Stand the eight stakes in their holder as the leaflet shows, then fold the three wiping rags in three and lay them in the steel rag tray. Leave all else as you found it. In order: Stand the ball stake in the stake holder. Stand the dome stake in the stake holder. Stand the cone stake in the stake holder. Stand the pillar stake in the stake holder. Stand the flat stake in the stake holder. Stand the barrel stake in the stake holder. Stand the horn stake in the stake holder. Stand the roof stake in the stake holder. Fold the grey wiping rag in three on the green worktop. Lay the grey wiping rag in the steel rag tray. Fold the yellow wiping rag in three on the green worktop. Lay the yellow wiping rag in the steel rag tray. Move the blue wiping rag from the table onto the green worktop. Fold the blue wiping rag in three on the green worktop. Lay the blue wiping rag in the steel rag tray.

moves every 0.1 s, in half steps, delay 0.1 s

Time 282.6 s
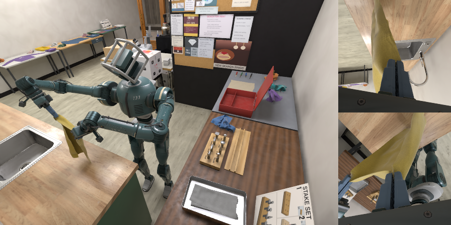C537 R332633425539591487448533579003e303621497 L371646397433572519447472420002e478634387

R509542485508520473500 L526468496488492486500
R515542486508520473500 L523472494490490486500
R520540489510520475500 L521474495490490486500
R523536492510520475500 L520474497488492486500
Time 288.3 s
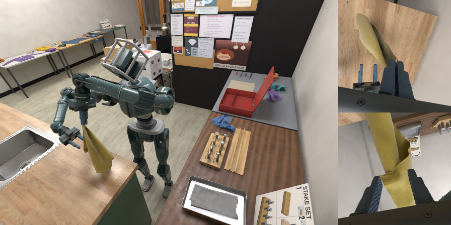C537 R358678412585531457545500589044e300642509 L386624398483593467458463417002e466596403

L500500500497516495500e501496506
L500500500493526489500
L500498500493536487500
L500498500492548483500
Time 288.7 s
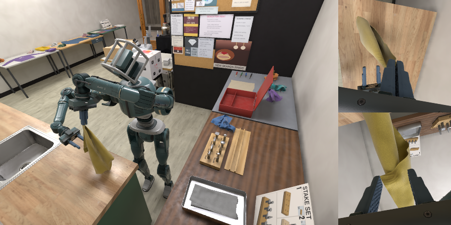C537 R358678412585531457545500589044e300643509 L386624398483593467447463424002e466596404

L500500498489558480500
L500502500486564477500
L500500502486566477500e500500498
L500500500488564478500
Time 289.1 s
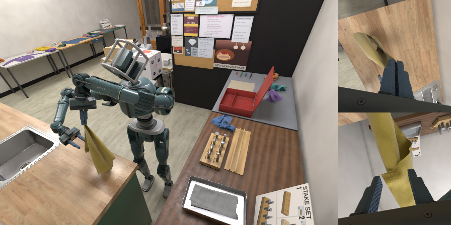C537 R358678412585531457545500589044e300643509 L386624398483593467416469456002e465597403

L500500500488560478500
L500500500489554480500
L500500500489548482500
L500500500492542485500
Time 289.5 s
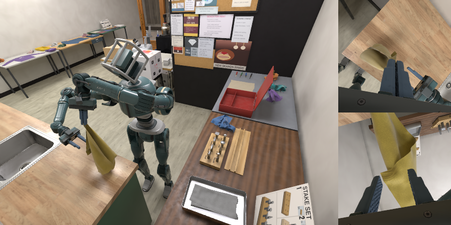C537 R357678412585531457545500589044e300642509 L386624398483593467401484505002e465598402

L500500500493534489500
L500500500496522493500e503496503
L500500500497514495500
L500498500497508497500
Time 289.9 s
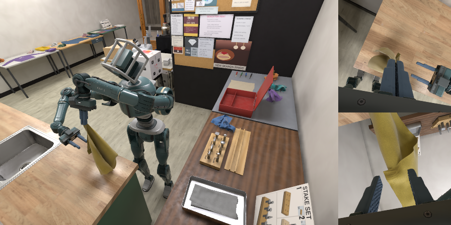C537 R358678412585531457545500589044e300643509 L386624398483593467404492527002e465599402

hold
hold
hold
hold
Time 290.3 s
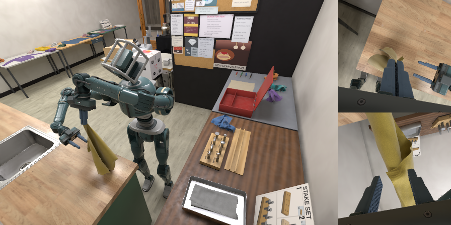C537 R358678412585531457545500589044e300643509 L386624398483593466405494530002e465598403

hold
hold
hold
hold
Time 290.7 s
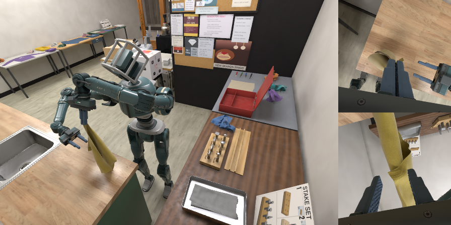C537 R358678412585531457545500589044e300643509 L386624398483593466405494530002e465598403

hold
hold
hold
hold
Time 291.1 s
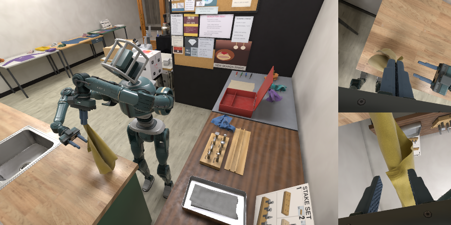C537 R358678412585531457545500589044e300643509 L386624398483593466405494530002e465598403

hold
hold
hold
hold
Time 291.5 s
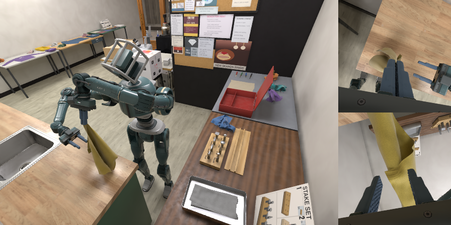C537 R358678412585531457545500589044e300643509 L386624398483593466405494530002e465598403

hold
hold
hold
hold
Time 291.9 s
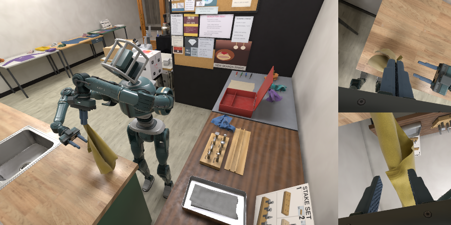C537 R358678412585531457545500589044e300643509 L386624398483593466405494530002e465598403

hold
hold
hold
hold
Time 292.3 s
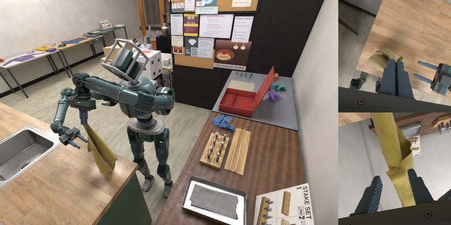C537 R358678412585531457545500589044e300643509 L386624398483593466405494530002e465598403

hold
hold
hold
hold
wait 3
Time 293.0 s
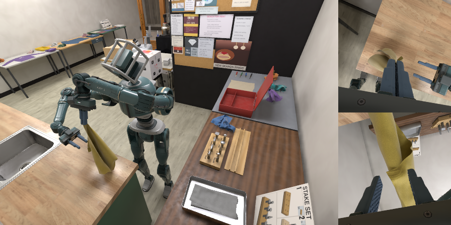C537 R358678412585531457545500589044e300643509 L386624398483593466405494530002e465598403

hold
hold
hold
hold
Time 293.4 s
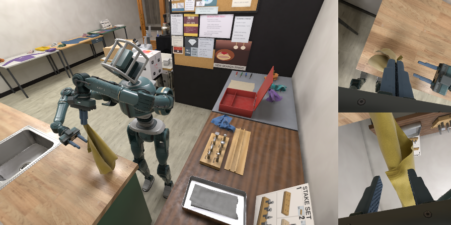C537 R358678412585531457545500589044e300643509 L386624398483593466405494530002e465598403

hold
hold
R502498500500496500500 L503500503500504498500
R504498499500490500500 L504500507500508498500
R506496499500484500500 L507500511499512496500
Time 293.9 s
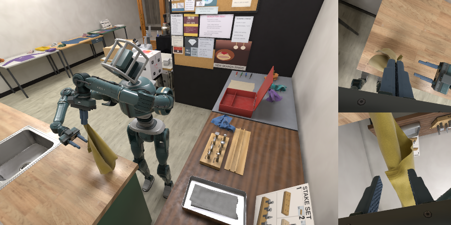C537 R358678412586531459543500590044e300643508 L386624398483593466405494532002e465598403

R508496498500480500500 L508500515499514494500
R510496498500474500500 L508500517497516495500
R510496498500472500500e500512451 L511500518496518493500e512486505
R509494496500472500500e503516452 L511500518496518493500e515478511
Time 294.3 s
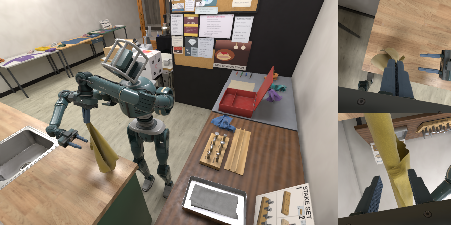C537 R360677412592531475527500596044e300643501 L388624402483593467410499543002e466598402

R508496498500472500500e504518450 L511500520496520493500e512484507
R508494498500470500500e506518449 L511500520498520492500
R508496498500470500500e508516449 L511500518498518492500
R508496498500472500500e510520450 L511500518496518493500
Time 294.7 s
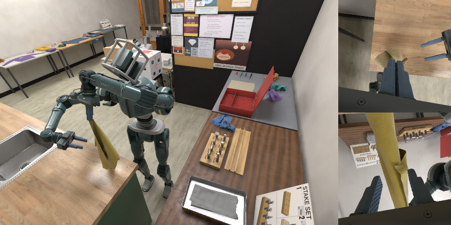C537 R362675411595531498502500600044e302648487 L391624406483593467418506557002e469595404

R508494498500472500500e513522452 L509500520497520495500
R508494498500472500500e516522447 L509500520497520495500
R505496497500472500500e517520453 L511500518496518493500
R505496497500476500500 L510500514497514495500
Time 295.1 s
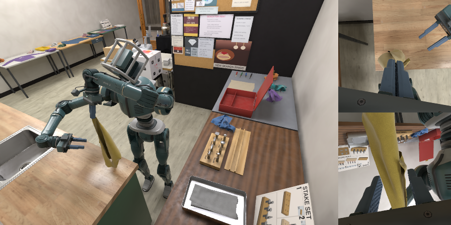C537 R363674411593531519480500598044e305653476 L393624411483593466427511568002e469594404

R504496499500482500500 L507500513499512494500
R504496499500488500500 L504500509499510496500e503494503
R502498500500492500500 L501500506500506498500e508488506
R500500500500494500500
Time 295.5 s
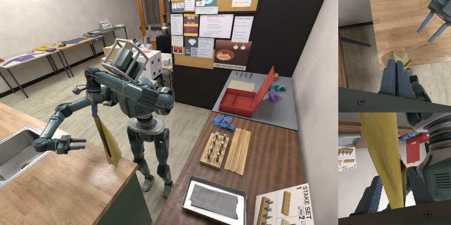C537 R364673411591531529470500595044e307653470 L394624413483593467433514573002e470593405

hold
L500500500
hold
hold
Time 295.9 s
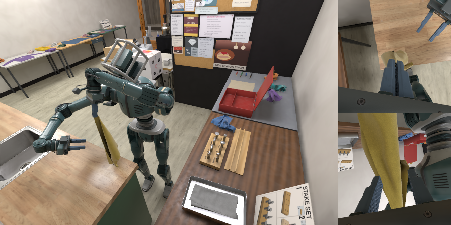C537 R364674410590531530469500595044e308653470 L394624413483593467433514573002e471593405

hold
hold
hold
hold
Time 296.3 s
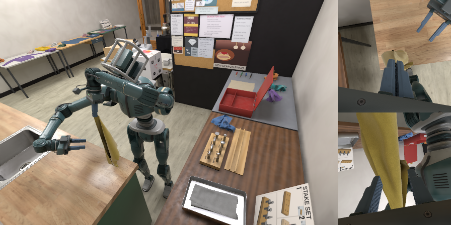C537 R364674411590531530469500595044e308653470 L394624413483593467433514573002e471593405

hold
hold
hold
hold
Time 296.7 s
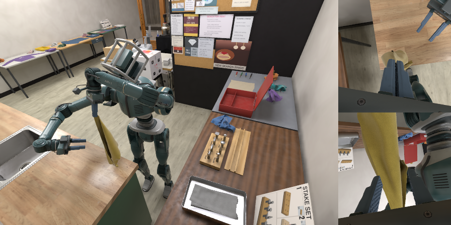C537 R364674411590531530469500595044e308653470 L394624413483593467433514573002e471593405

hold
hold
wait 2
R505500503500504500484
R508500508500508498500
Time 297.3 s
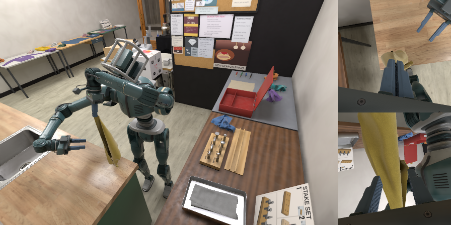C537 R364674411591531529469500595043e308653470 L394624413483593467433514573002e471593405

R511502512501510494500
R514502517500514492500
R519502520500518492500
R522502521502520491500e489518554
